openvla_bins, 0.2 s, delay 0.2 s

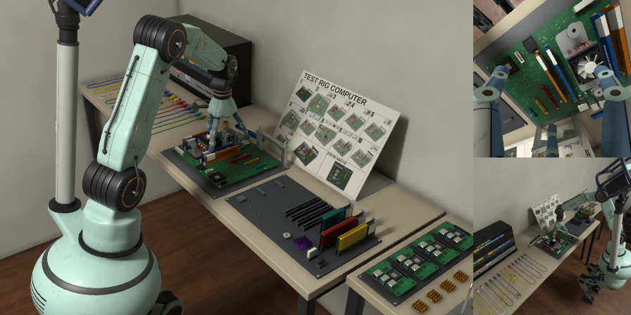R -47 -68 1628, -1 86 51, 41 -46 78, 142, tips 0 -82 147, 70 40 147, -71 42 147. Base. Camera 891, 0 -85 -52

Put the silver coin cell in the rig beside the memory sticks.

129 124 121 128 128 128 220 128 135 128 124 126 128 133 126 129 128 128 128
